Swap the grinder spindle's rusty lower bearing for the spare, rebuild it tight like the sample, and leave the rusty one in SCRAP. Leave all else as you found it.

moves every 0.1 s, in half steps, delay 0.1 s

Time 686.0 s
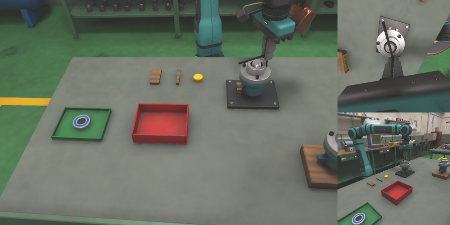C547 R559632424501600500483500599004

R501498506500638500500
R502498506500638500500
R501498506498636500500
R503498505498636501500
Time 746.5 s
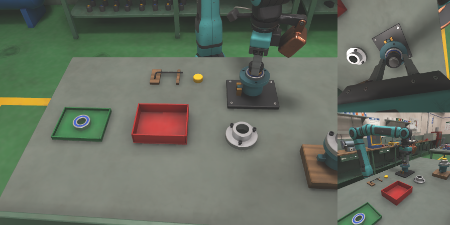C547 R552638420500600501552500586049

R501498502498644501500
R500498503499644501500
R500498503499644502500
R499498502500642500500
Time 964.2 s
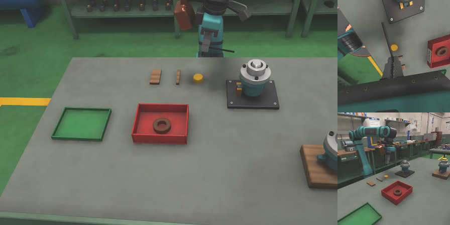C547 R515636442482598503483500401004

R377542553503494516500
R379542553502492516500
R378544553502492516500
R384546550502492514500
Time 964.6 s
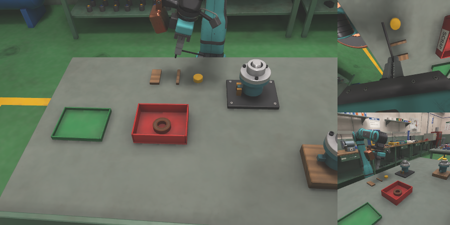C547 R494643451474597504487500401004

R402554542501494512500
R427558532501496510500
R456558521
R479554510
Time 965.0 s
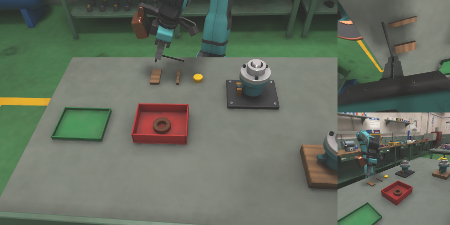C547 R479652458469595504490501400004

R492542505
R498530502
hold
hold
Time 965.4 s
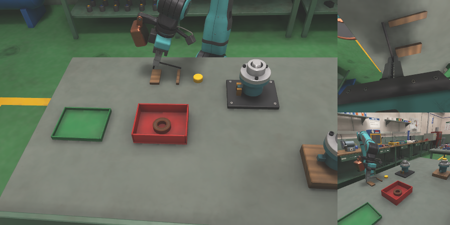C547 R477659458467594504490500400004

hold
hold
R500500502500498500510
R500500502500498500508
hold
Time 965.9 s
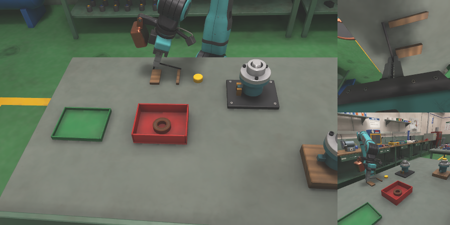C547 R477660458467594503491500400013

hold
R504498500
R514502499
R526504498
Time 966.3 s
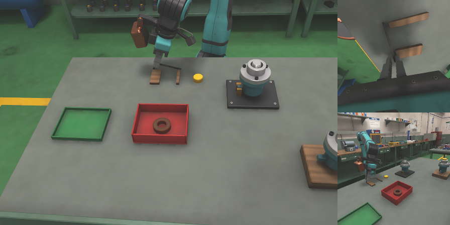C547 R477660458467594503491500400012

R534508499
R536506499498500498500
R528506500
R520504500
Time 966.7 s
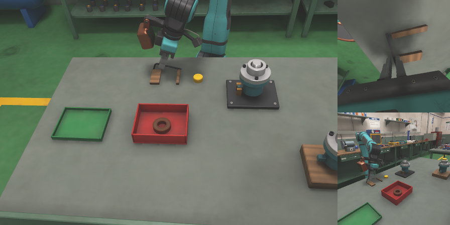C547 R483661458468595503491500400012

hold
hold
hold
R500498500500500500497
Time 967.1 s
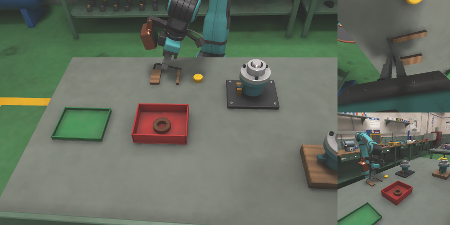C547 R484662458468595503491500400012

hold
hold
R500498502500500500497
hold
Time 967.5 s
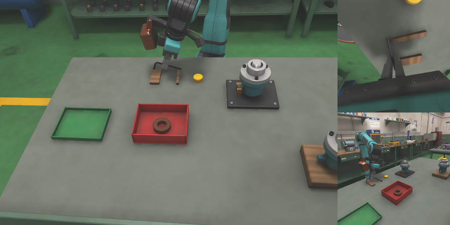C547 R484662458468595503491500400004

hold
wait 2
R504482500499500486500
R508468499496500474500
R507462493487498467500
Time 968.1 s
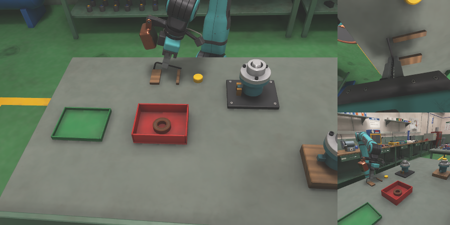C547 R485660458472596502491500400004

R507464487477496470500
R502476480466496479500
R500484472459496487500
R498494470453496492500
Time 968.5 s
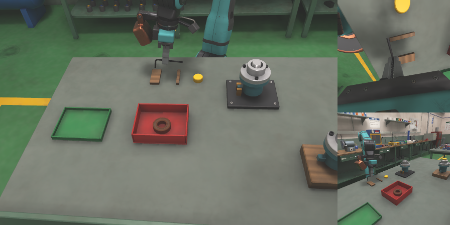C547 R486655455488599489492488401004

R498496468451496494500
R496496470451496493500
R496496470451498493500
R496500472456498495500
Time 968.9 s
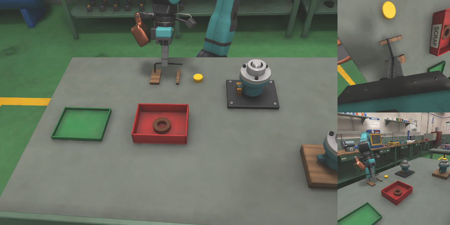C547 R485655449493591459494458409004

R498504478462500497500
R499512490486500497500
R500518504512500497500
R499520512532500495500
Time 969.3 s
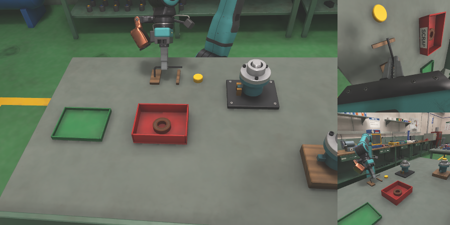C547 R485656446495585447493447416004

R499520516544500496500
R499522516548502496500
R499522514550500496500
R499522512552500493507
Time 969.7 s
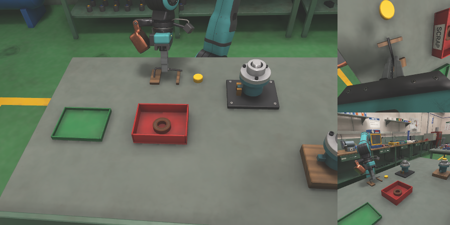C547 R485660449497595468492468406005

R501520510550500494500
R501516508542500496500
R501512506532500497500
hold
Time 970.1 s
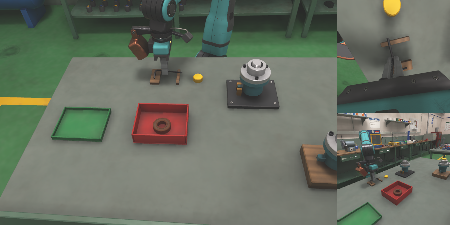C547 R485663450500600496491496400005

hold
hold
hold
R500500502500500500519
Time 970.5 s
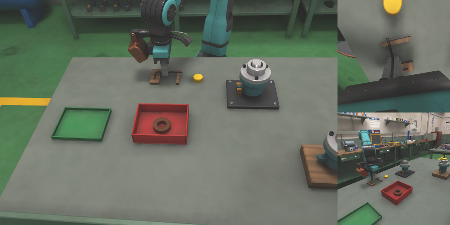C547 R485664450500600499491500400005

hold
hold
hold
R502486502
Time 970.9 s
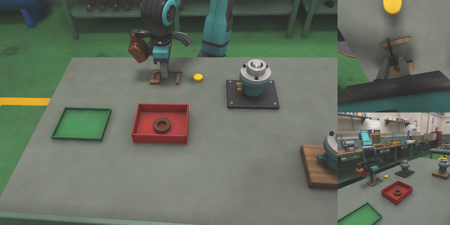C547 R485664450501600500491500400024

R504466502
R524450496500500500508
R555448485
R590460474500500500510
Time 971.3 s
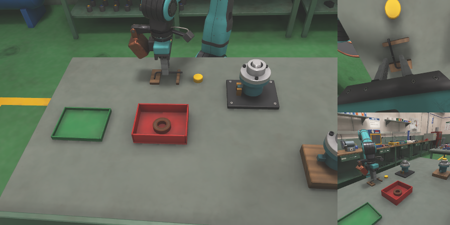C547 R487659450500600500491500400032

R613476466
R616492467500500500505
R602504471
R574512479
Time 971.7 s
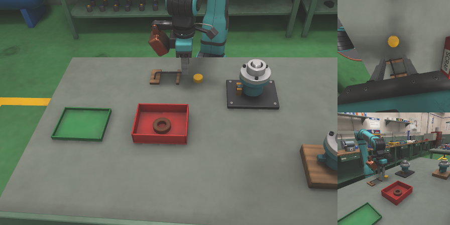C547 R505655444499600500491500400045

R545516488
R522514496
hold
hold
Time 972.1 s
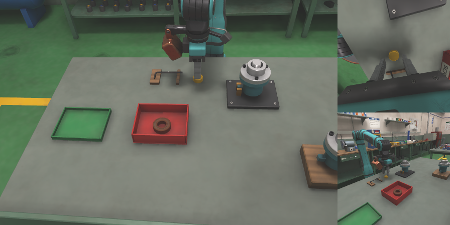C547 R512658442500600500491500400045

R502500502
hold
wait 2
R500512500
R498526500
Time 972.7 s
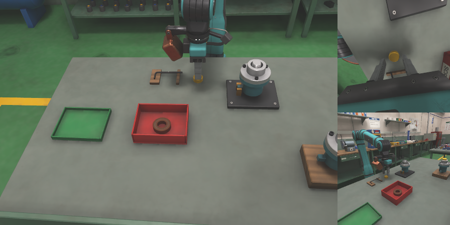C547 R513658442500600500491500400045

R498532500
R498526502
R500514502
hold
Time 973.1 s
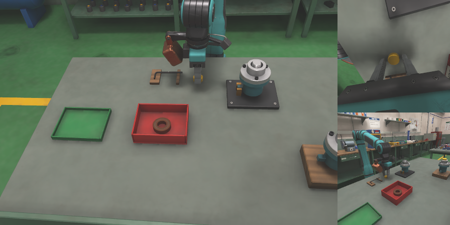C547 R512663442500600500491500400045

hold
R500500502500500500460
R500498502500500500460
R500498502500500500461
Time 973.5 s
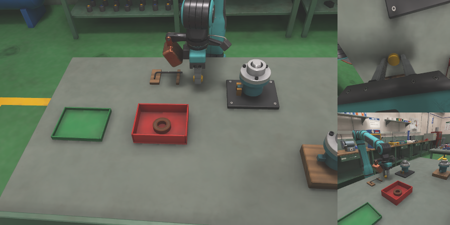C547 R512663442500600500491500400031

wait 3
R504480500
R508460497
R525434488
R544418478
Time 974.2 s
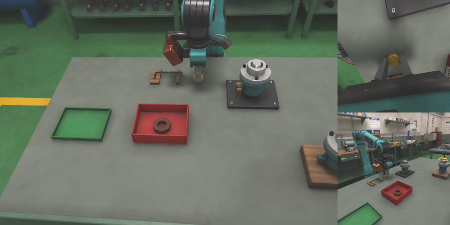C547 R513661442500600500491500400031

R561412468
R573410463
R579412461
R581414458
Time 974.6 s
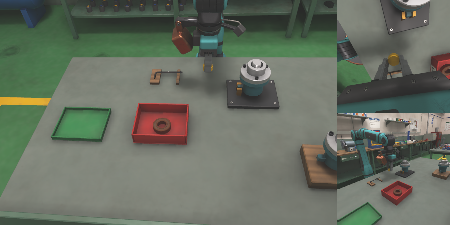C547 R523645436499600500491500400031

R584418456
R588422454
R594434451
R594448451
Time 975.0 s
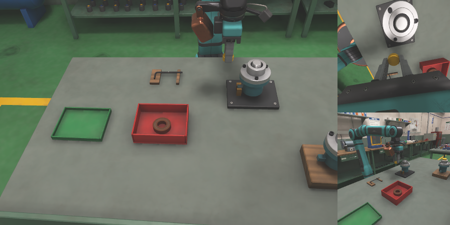C547 R535633429499600500491500400031

R583470458
R565490468
R540506480
R521512490
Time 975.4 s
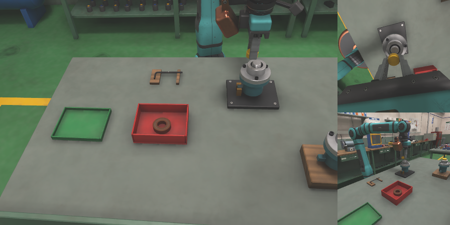C547 R551627421500600500491500400031

R508510497
hold
hold
hold
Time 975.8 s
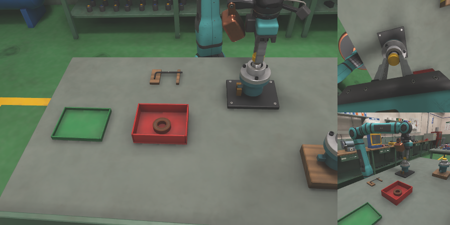C547 R552629420500600500491500400031

R498512502
R498524502
R498532500
R498530500
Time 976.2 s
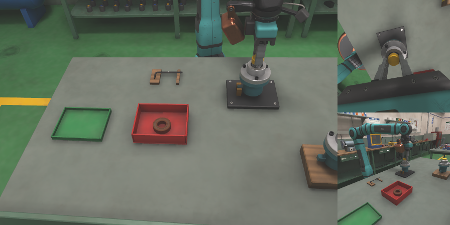C547 R552632420500600500491500400031

R498526502
R500522502
R500520502
hold
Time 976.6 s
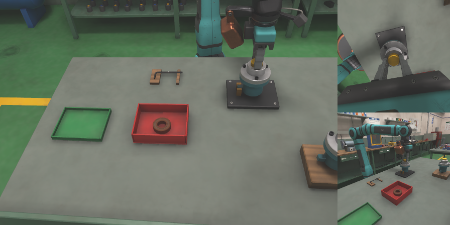C547 R552634420500600500491500400031

hold
hold
R500506502
R500496502
R500494502
hold
hold
R500498502
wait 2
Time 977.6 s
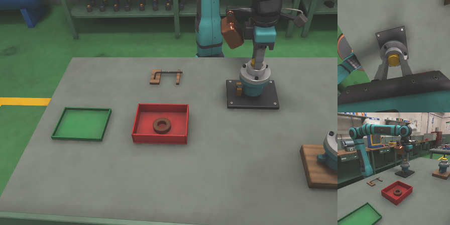C547 R552634420500600500491500400031

hold
R500498502500500500515
hold
hold
hold
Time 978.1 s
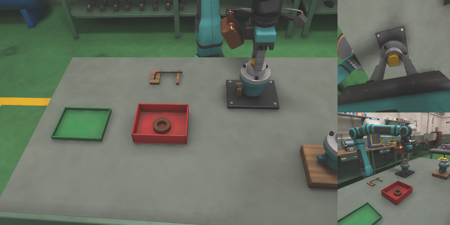C547 R552634420500600500491500400046

R500496502
R500478502
R500454502500500500507
R498424502
R498400502500500500509
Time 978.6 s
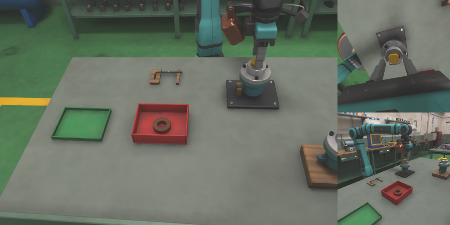C547 R552628420500600500491500400053

R498384502
R500378502500500500503
R500386502
R500402502
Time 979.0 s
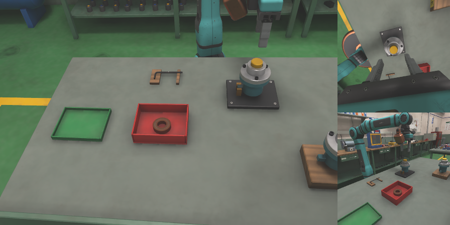C547 R552609420500600500491500400059

R500428502
R500452502
R500474502
hold
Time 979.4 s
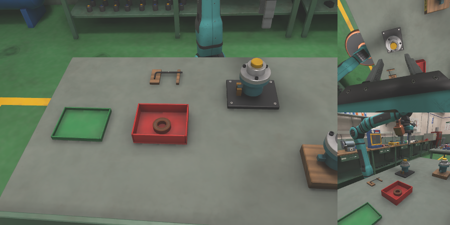C547 R552599420500600500491500400059

hold
hold
hold
hold
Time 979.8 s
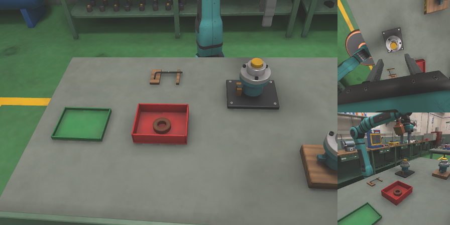C547 R552599420500600500491500400059

hold
hold
hold
hold
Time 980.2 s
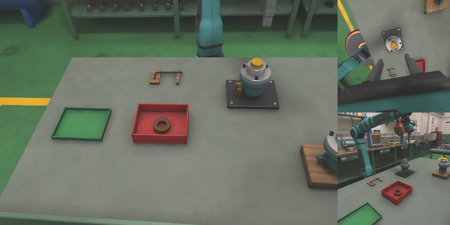C547 R552599420500600500491500400059

done
